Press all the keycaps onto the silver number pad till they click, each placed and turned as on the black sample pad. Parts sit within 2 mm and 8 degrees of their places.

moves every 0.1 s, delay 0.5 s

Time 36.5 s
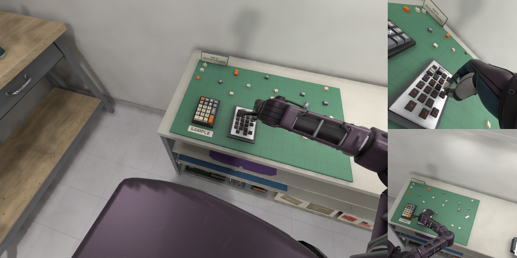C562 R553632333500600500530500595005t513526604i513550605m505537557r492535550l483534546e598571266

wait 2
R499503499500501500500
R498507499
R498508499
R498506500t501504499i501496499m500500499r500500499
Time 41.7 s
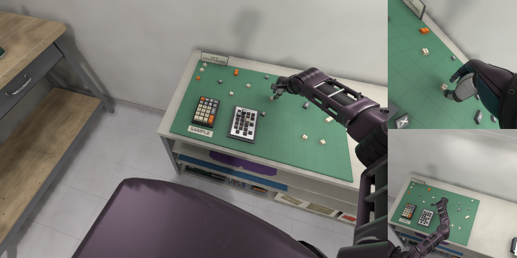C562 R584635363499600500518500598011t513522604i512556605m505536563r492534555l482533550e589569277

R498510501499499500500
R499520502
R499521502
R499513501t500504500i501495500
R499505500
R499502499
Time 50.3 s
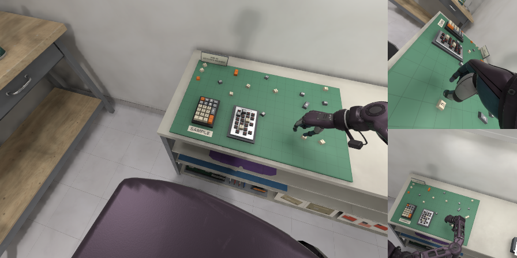C562 R600635318499600500417499556012t512522604i513557605m505536562r492534555l483533550e608569246

hold
hold
hold
R498510500e498503504
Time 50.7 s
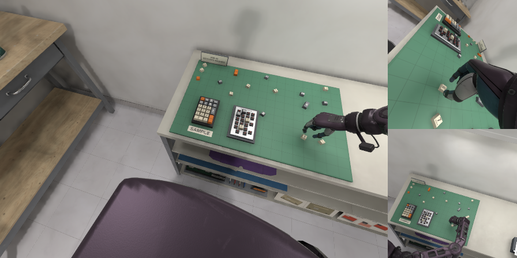C562 R606635317500600500419500559012t512522604i513557605m505536562r492534555l483533550e608570246

R498519501e495508507
R498520501e495509507
R499513500t500504500i500496500
R498506499500500500500
Rt500504500i500496500
R499500500t500504500i500495500
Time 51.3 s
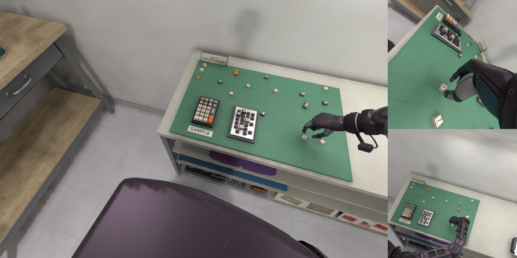C562 R606636317500600500419500559012t512522604i513557605m505536562r492534555l483533550e608570246

Rt500504500
Rt500502500i500499500
Rt500504499i500496499m500500499l500500499
Rt501505498i501494498m500500497r500500498l500500498
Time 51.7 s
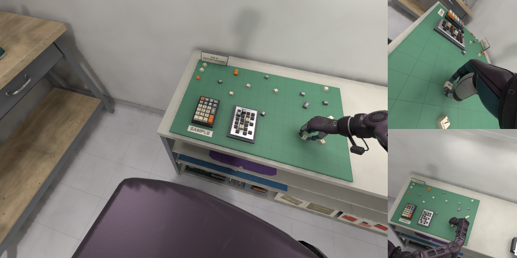C562 R606642317500600500419500559008t513524604i513554605m505536562r492534555l483533550e606573248

Rt500507498i501492498
Rm500500497r500500497l500500498
R499495499m500500497l500500498
R499486499r500500498
R497482500500503500500
R491487501500509500500i501494498m500500498r499501498l500501498
R484493503500519500500
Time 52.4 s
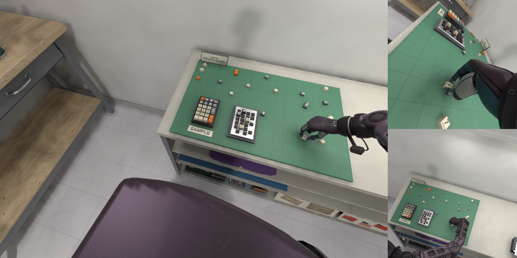C562 R606642317500600500419500559004t513527604i513551605m505537560r492533554l482533549e606573249

R478497504500529500500
R474496505500534500500e508484483
R474496504500533500500e507480490
R475495504501530500500e504485497
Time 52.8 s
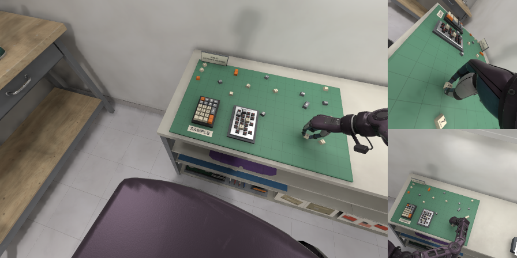C562 R606638317500600500420500560004t512527604i513551606m505537558r492533552l482533547e607571247

R475497504500529501500e501499497
R476496504500530501500e499509495
R476497504500532500500
R474496505501535499500
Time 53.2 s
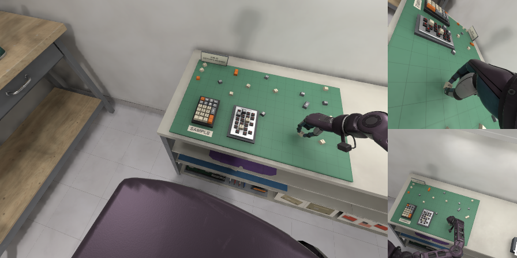C562 R599637319501600499444501583004t512527604i513551605m505537556r491534550l482534545e610567241

R472496507501538500500
R471495508501540500500
R472495507501538500500
R476496505501531499500e484515529
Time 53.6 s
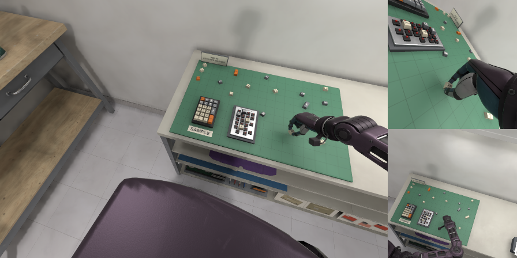C562 R590636320500600499479501598004t512527604i513551605m505537556r491534550l482534545e611565239

R480498504500525499500t502507498r500501499e487504530
R481498504499522500500e490480539
R479499504499523501500e486450556
R479497504499526500500e476433566
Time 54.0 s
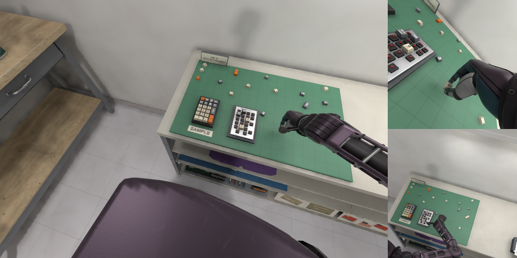C562 R581634322499600499521501598004t512527604i513551605m505537556r491534550l482534545e608573244

R480496504499530499500e462433567
R478497504499534499500e450447561
R474497505500538499500
R471498505499539500500e439474544
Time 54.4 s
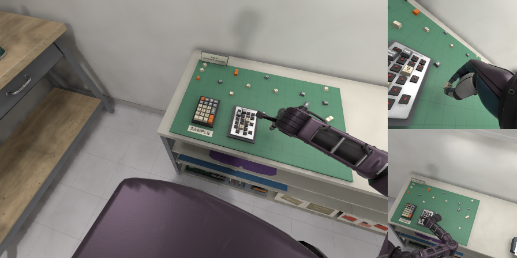C562 R572633324500600501558500582004t513527604i513551605m505537556r491535550l482534545e603575256

R469498506499540500500e439481536
R468499506499539500500e443489528
R469500505500538500500e448496521
R475501504500531501500e461501514
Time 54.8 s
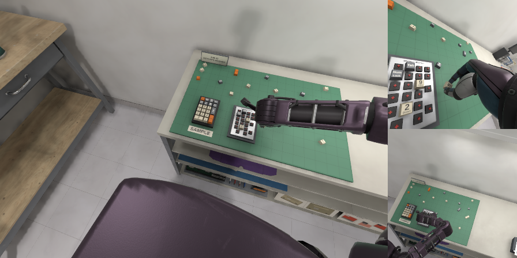C562 R563632326499600501586500552004t513527604i513551605m505537556r492535549l482534545e590551280

R482502503500522501500e471502509
R491502501499511500500
R496501500500504500500
hold
